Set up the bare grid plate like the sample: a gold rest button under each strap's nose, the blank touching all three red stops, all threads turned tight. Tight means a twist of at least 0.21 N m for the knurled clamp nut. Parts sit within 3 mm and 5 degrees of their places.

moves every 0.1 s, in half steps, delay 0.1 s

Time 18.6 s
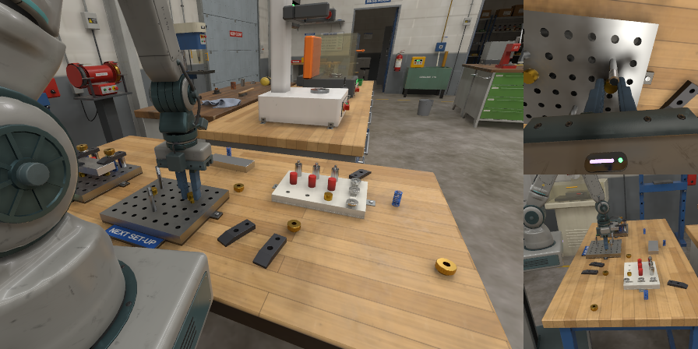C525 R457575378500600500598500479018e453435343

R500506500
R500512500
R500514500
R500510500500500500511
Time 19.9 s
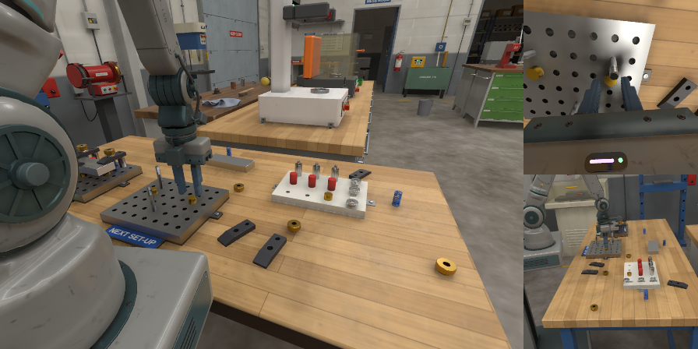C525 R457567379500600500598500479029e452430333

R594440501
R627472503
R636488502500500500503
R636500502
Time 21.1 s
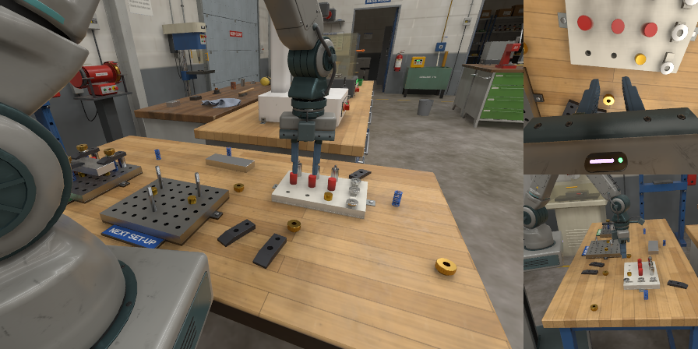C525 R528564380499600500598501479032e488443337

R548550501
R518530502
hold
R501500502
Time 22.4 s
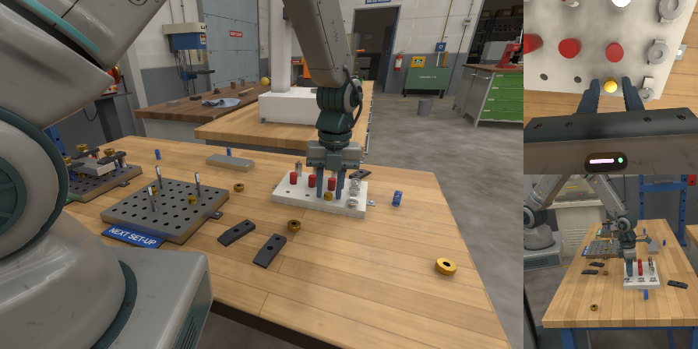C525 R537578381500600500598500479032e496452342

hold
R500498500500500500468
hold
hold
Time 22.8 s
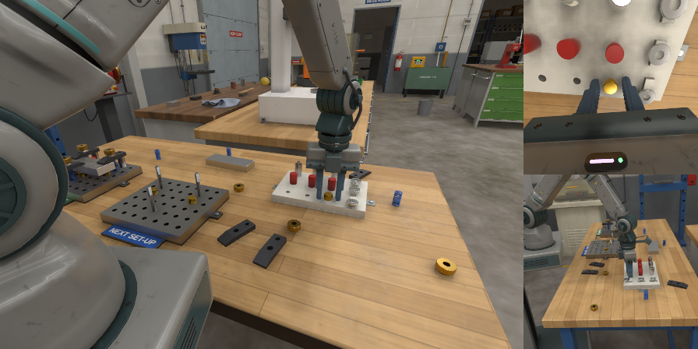C525 R537578381500600500598500479020e496452342

hold
R500492500
R500478500
R497456499
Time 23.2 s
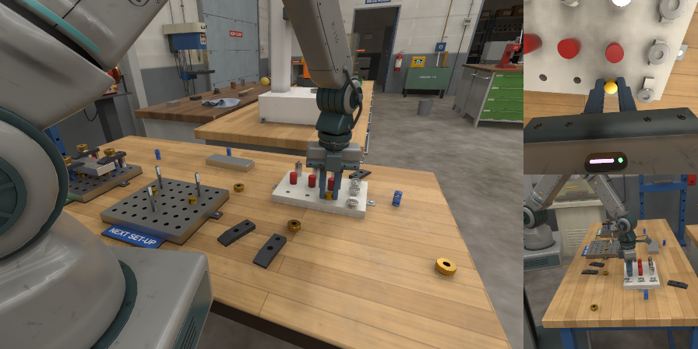C525 R537577381500600500598500479018e496451341

R493438498
R476426498
R446426499
R418436499
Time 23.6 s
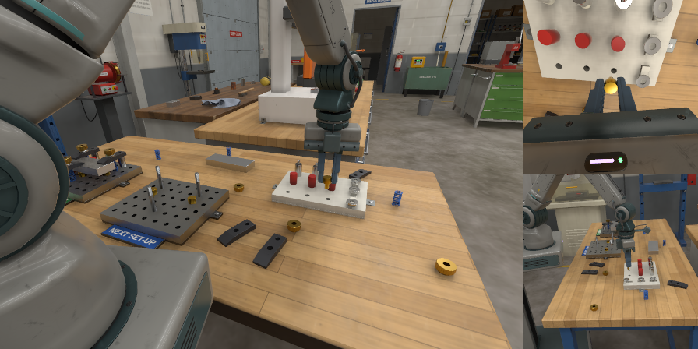C525 R532563381500600501598500479018e488442336

R401450499
R394464497498500501500
R392474496
R390482497
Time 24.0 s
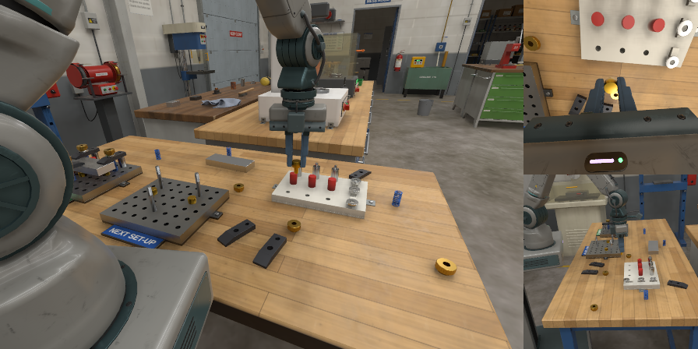C525 R512555380500600500598500479018e474433331

R390486497
R389492495
R387496496
R388500497
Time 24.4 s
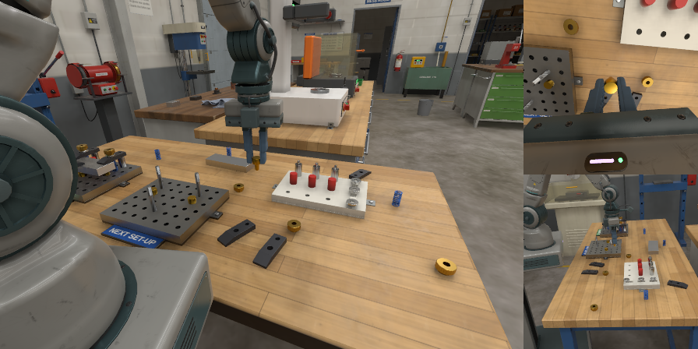C525 R490553379500600500598500479018e463428327

R388504497
R388508497
R390514497
R390518497
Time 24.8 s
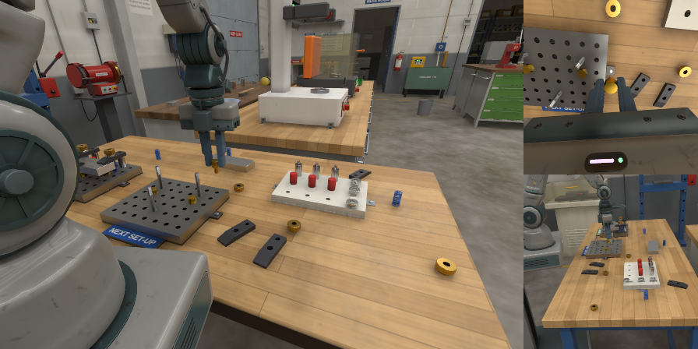C525 R468555378501600500598499479018e455427325

R392526496
R396536496
R403548498501500502500
R423554499
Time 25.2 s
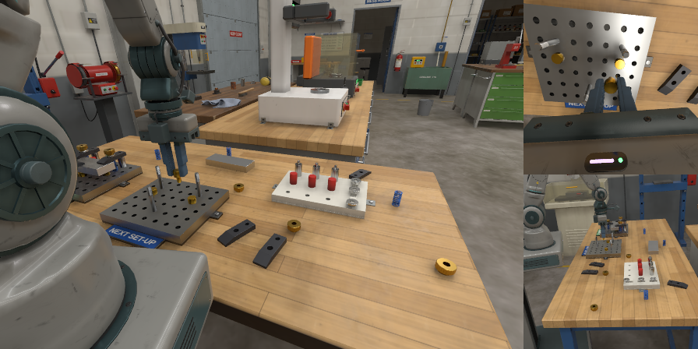C525 R447562377500600500598499479018e448428331

R450556498
R476542498
R494522500
hold
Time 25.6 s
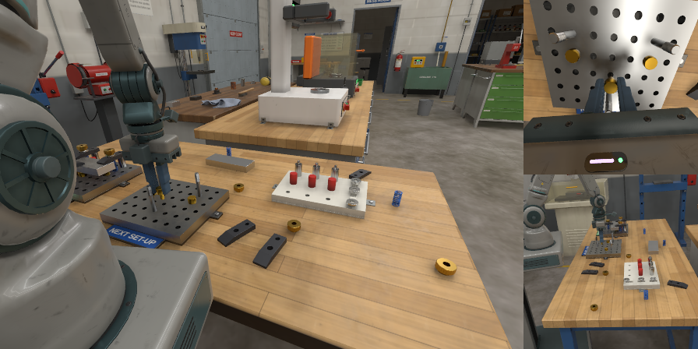C525 R440570377500600500598500479018e444432338

hold
R500498500
R500500500
R500506500
R500514500
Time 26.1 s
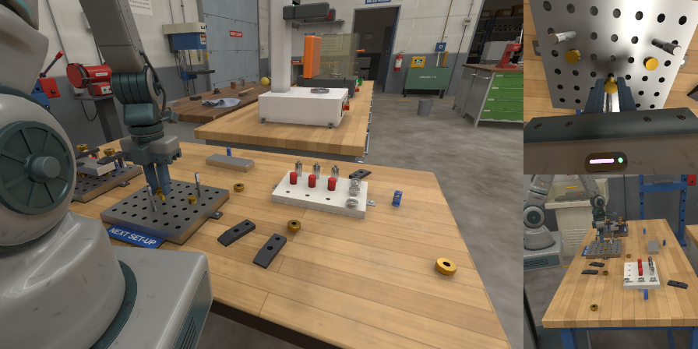C525 R440571377500600500598500479018e444433339

R500518500
R500516500
R500512500
R500510500
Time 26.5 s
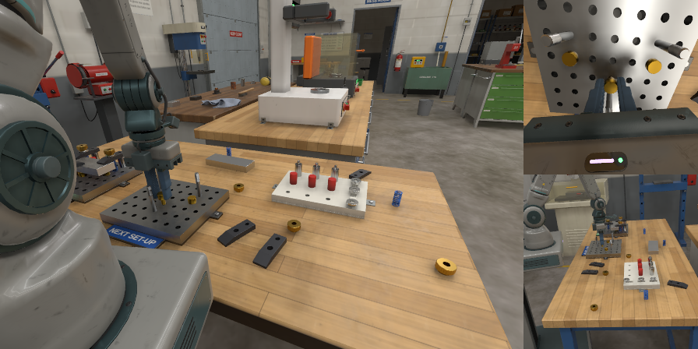C525 R440574377500600500598500479018e444434342

hold
R500502500
R500500500
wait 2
R500506500
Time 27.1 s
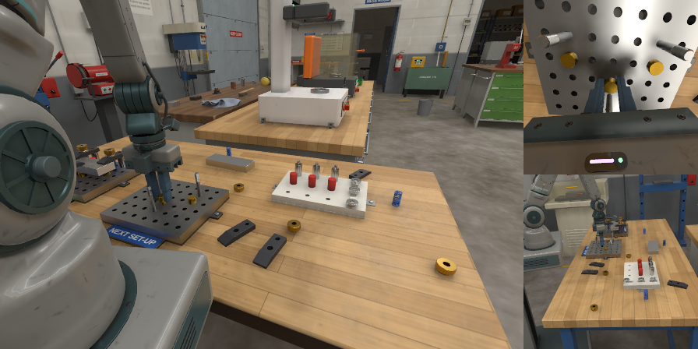C525 R440575377500600500598500479018e444435343

R500512500
R500514500
R500510500500500500511
R500506500
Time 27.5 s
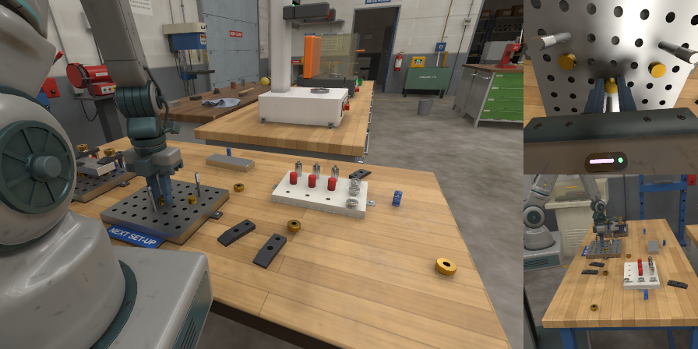C525 R440577377500600500598500479030e444436345

hold
hold
R500496500
R500480500
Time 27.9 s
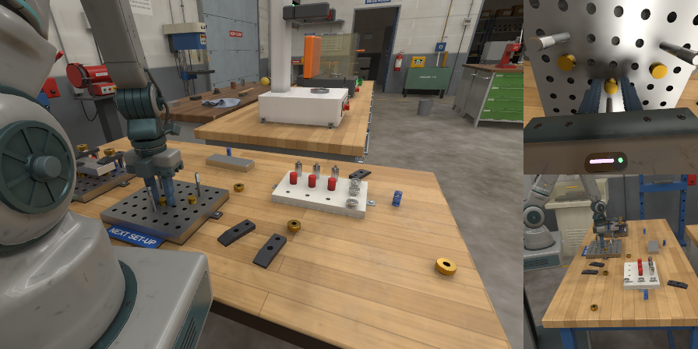C525 R440577377500600500598500479029e444436345

R500460500
R500428504
R494408517
R477416553
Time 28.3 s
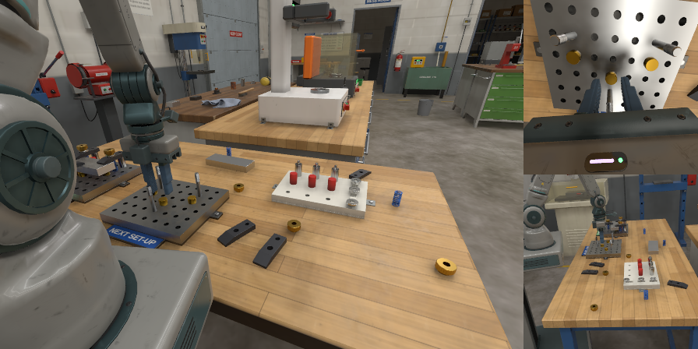C525 R440565379500600500598500479029e444430334

R461440589500500500503
R452466616
R450480623
R450490623
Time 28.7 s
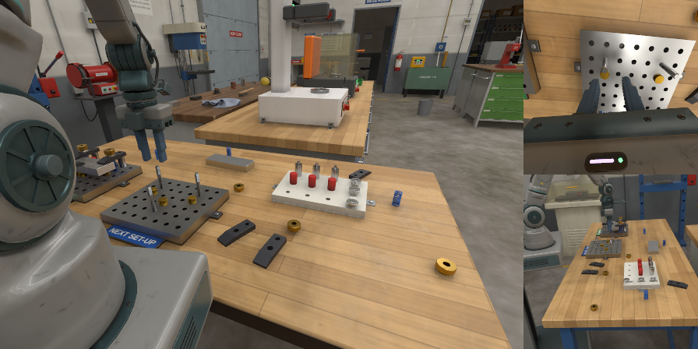C525 R431556399500600500598500478032e441433339

R449496626
R448500624
R450504623
R450510622
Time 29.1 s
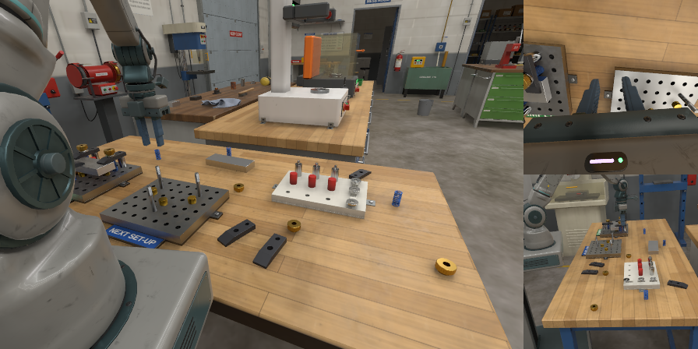C525 R421555424500600500598500479032e436444355

R450516623
R450524622
R452530621
R453542614
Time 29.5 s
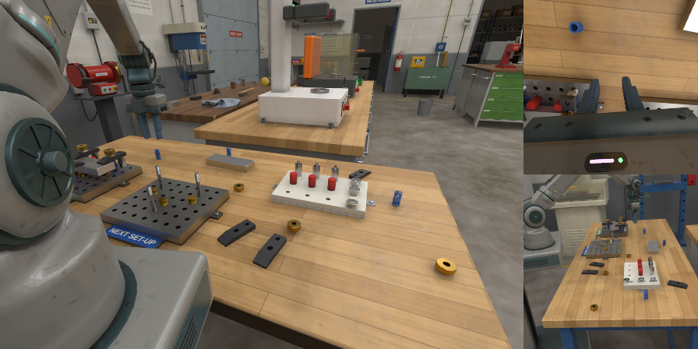C525 R411560448500600499598500479032e430464370

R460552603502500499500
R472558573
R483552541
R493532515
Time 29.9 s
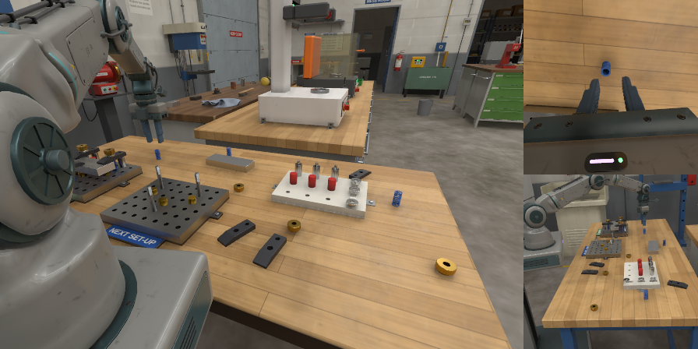C525 R404570463500600499598499479032e425489381

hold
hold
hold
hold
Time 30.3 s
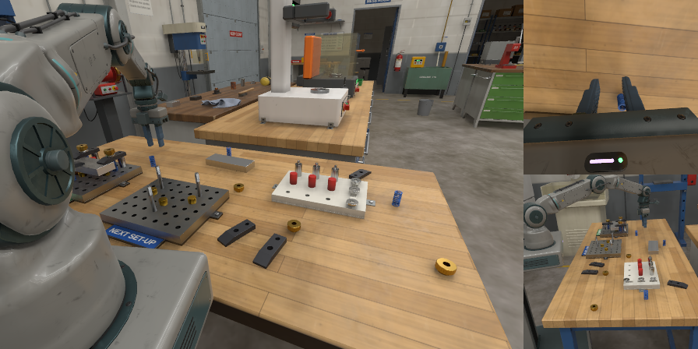C525 R404572464500600500598500479032e425490381

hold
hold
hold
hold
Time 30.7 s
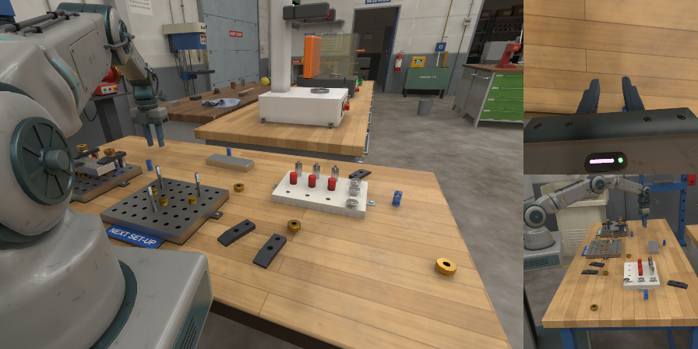C525 R404572464500600500598500479032e425490381

R502490493500508500500
R501480480500516500500
R502474454500528500500
R504480426500538500500
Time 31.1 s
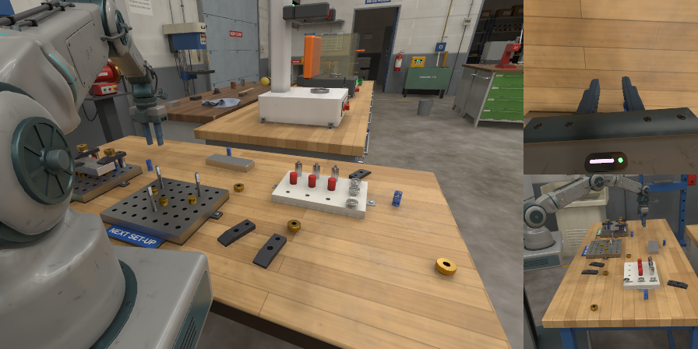C525 R404569460500600500595500469032e425482379

R507492405500544500500
R508506403500542500500
R506520425498534501500
R504524454498524501500
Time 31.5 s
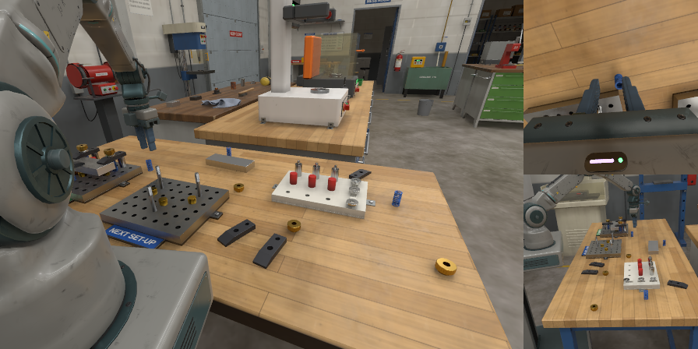C525 R406569442500600500583500444032e424464369

R500518478
R501508491500504500500
hold
hold
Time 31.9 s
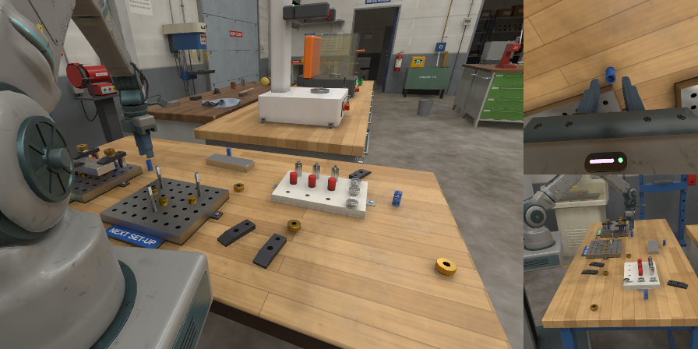C525 R406572439500600500579500439032e424463368

hold
R499518503
R499536503
R501544502
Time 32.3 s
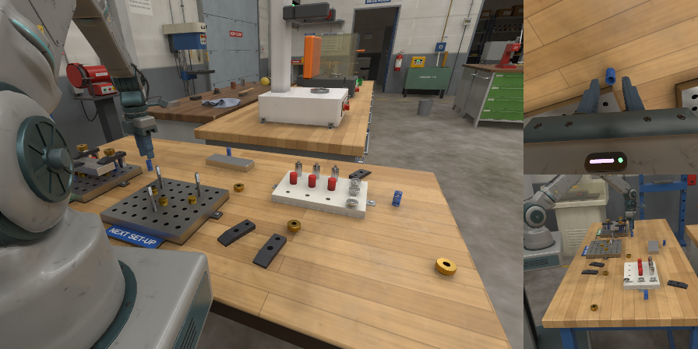C525 R406575440500600500580500439032e423466370

R501534502
R502520499
hold
hold
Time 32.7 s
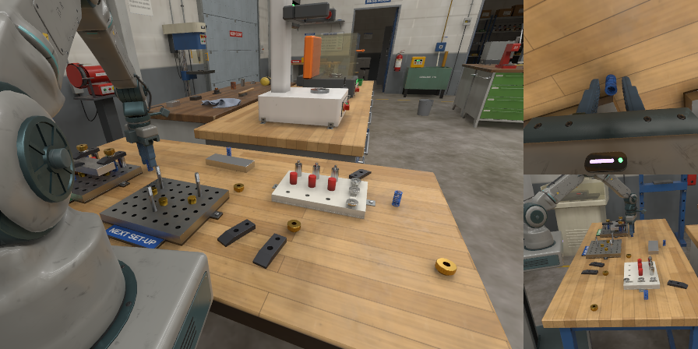C525 R406580440500600500580500439032e423468371

R500498500500500500468
hold
R500500500
hold
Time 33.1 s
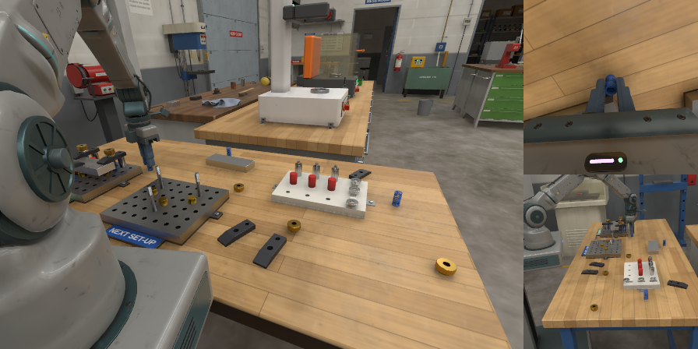C525 R406580440500600500580500439016e423468371

R500498500
R500480500
R500458500
R500428500
R502408495
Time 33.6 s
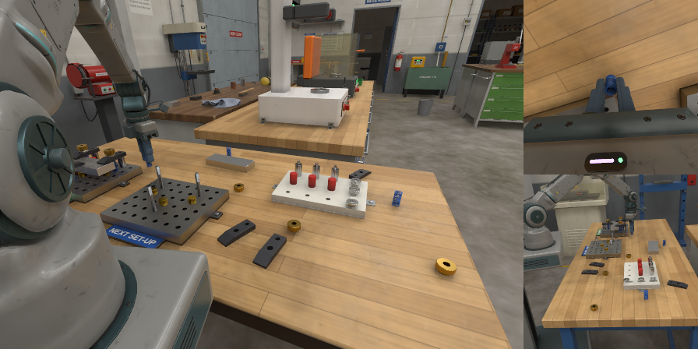C525 R406573440500600500580500439016e423464369

R509396484
R520400467
R535418444
R546438425
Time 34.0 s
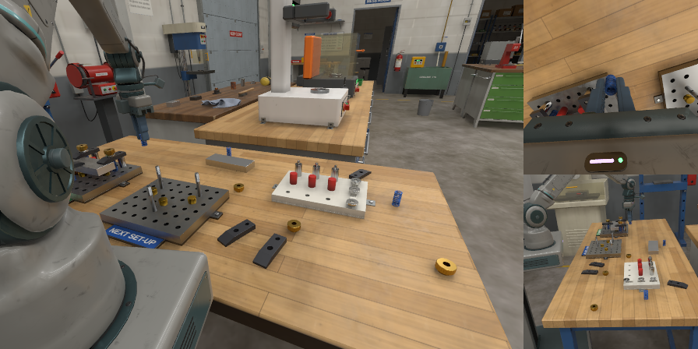C525 R409553434500600501580500439016e427451359

R554458411
R556472406
R560488403
R560498403
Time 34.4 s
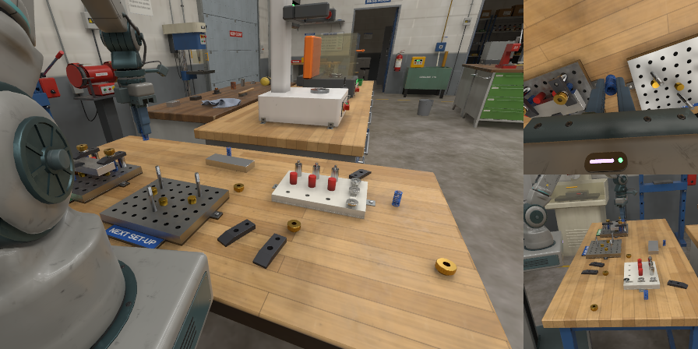C525 R421547416500600501580500439016e433437345

R558514403
R552526412
R538538437
R523540464
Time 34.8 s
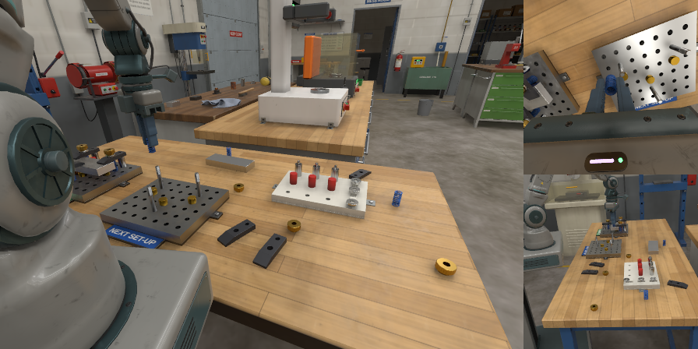C525 R431551399500600501580500439016e438431336

R510530486
hold
hold
hold
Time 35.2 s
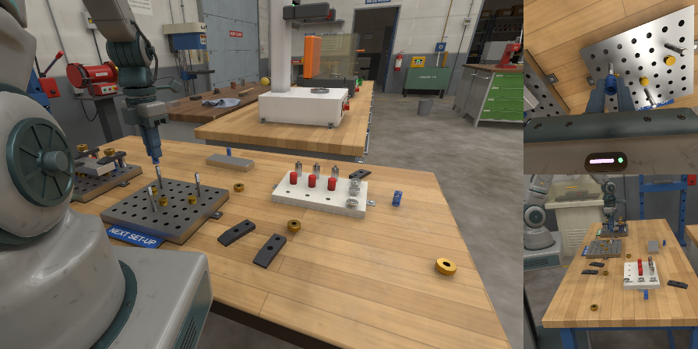C525 R432555397500600500580500439016e438432337

R500500500
R500504500
R502510499
R501516502
R501520502
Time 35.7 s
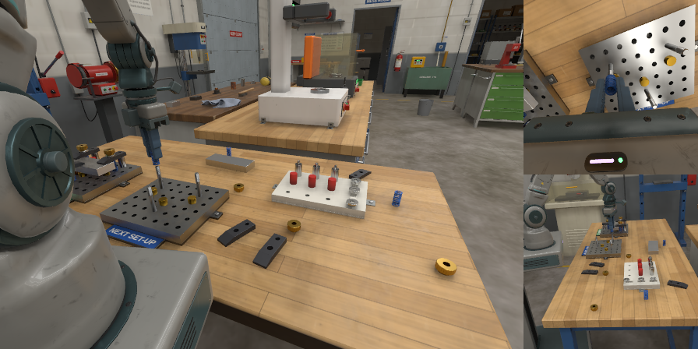C525 R432557397500600500580500439016e438432338

R500530500
R500544500
R500552500
R500556500
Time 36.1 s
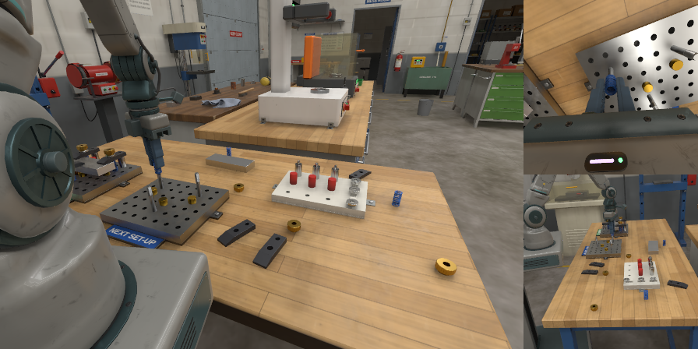C525 R432565397500600500579500439016e437436344

R500548500
R500538500
R500524500
R500514500
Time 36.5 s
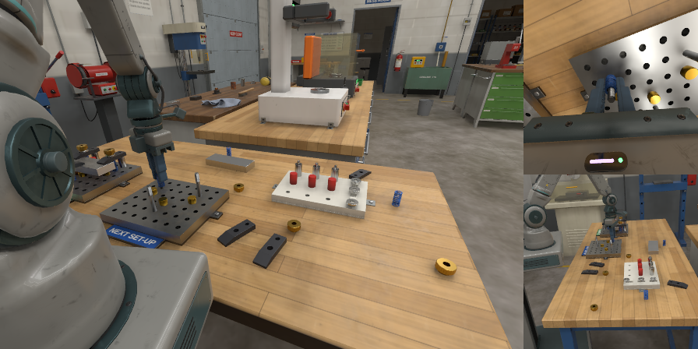C525 R432573397500600500579500439016e436440349

R500506500
hold
hold
R500502500500500500510
hold
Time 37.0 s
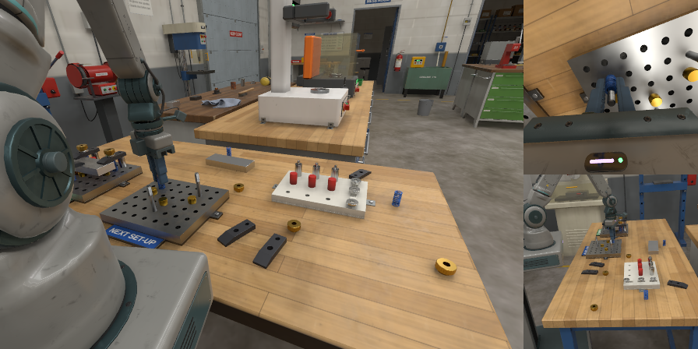C525 R432573397500600500579500439016e436440350

hold
hold
R502488499
R502470499
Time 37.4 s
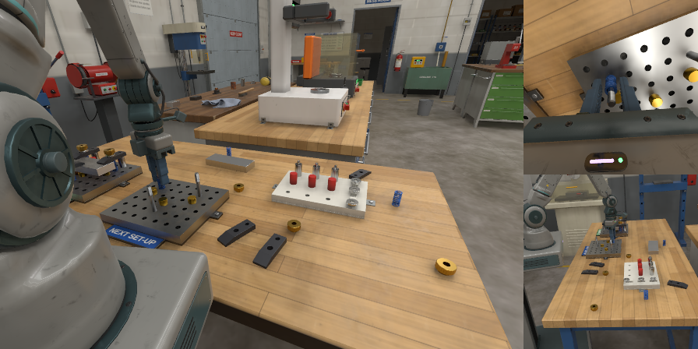C525 R432573397500600500579500439026e436440349

R502440499
R499410498
R525404497
R569426491
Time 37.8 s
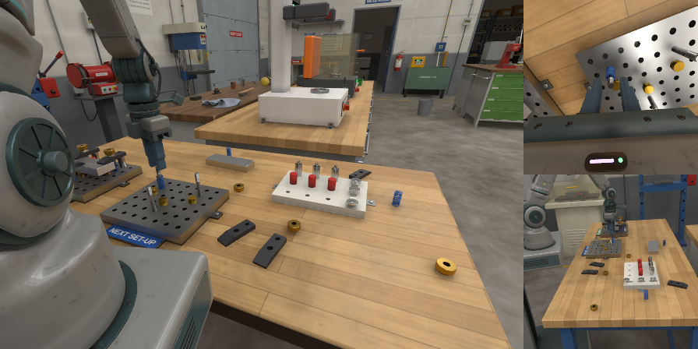C525 R433558397500600500580500440026e438433339

R613460487498500501503
R631482485498498501500
R633492484500498500505
R633496484499498498500
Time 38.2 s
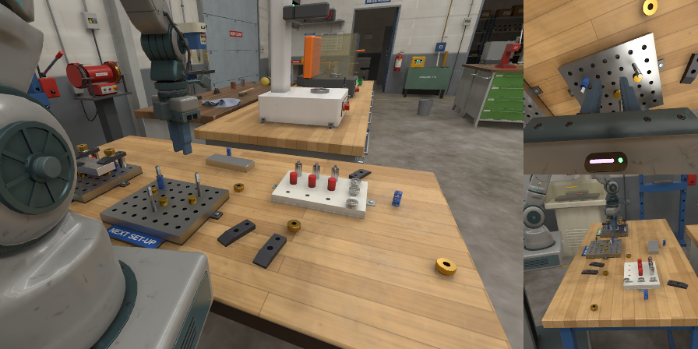C525 R457552394500600500580500440026e448430334

R636498485499498498507
R636502485
R633504484500498500500
R633504484500498500500
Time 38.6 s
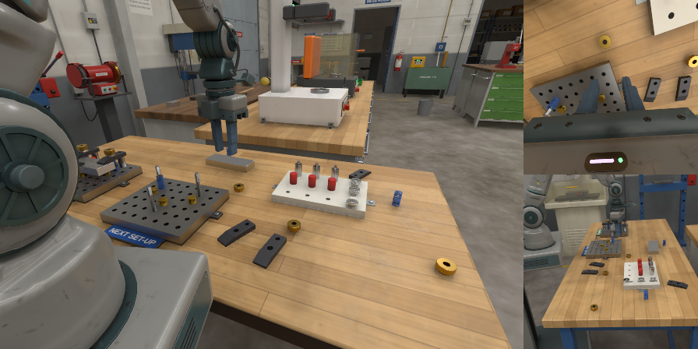C525 R484552391500600500581500441033e459431334

R635506483e565516508
R635508483499498498500
R635510483499496498500
R631510485
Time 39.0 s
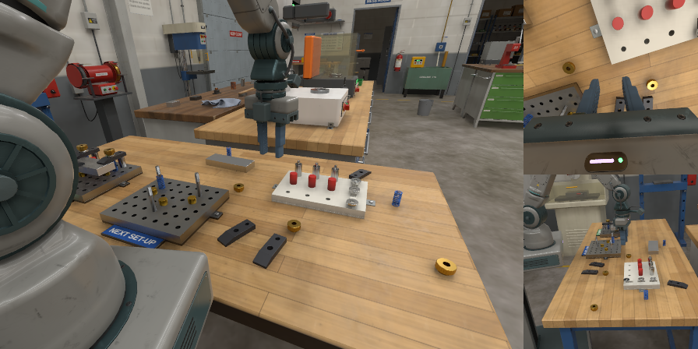C525 R511554388500600500582500443033e472435337

R631512485
R633514484502498499500
R633518484
R633520484500498500500
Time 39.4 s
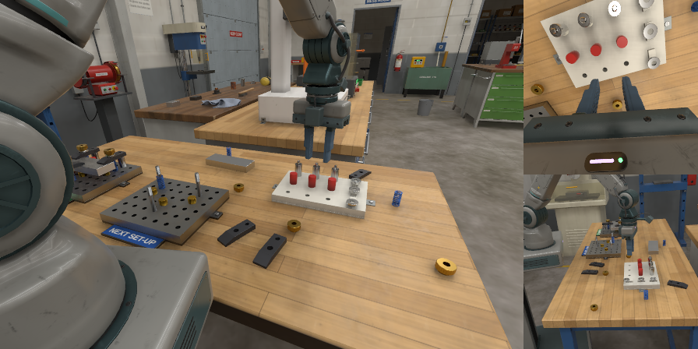C525 R537557385500600500583500444033e486443339

R631522485499498498500
R631526485499498498500
R625534485
R621542486500498500500
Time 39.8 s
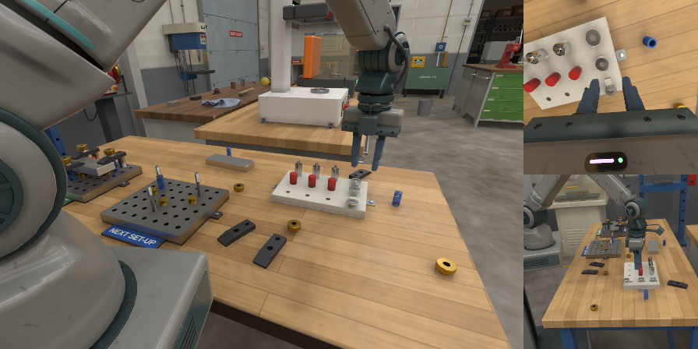C525 R563562383500600499584500445033e502456341

R598548489
R566548492502498499500
R533538498
R513520500
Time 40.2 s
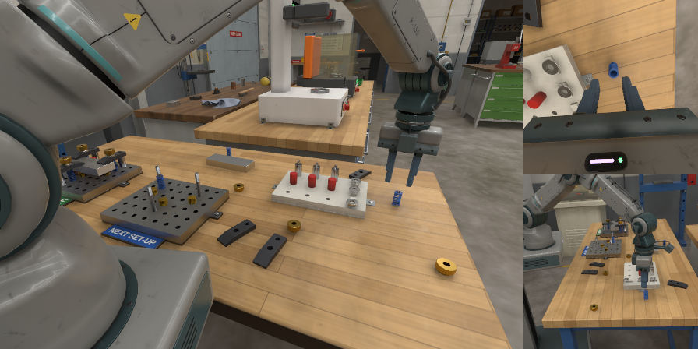C525 R578571381499600500584501446033e513469341

hold
hold
hold
R499518503
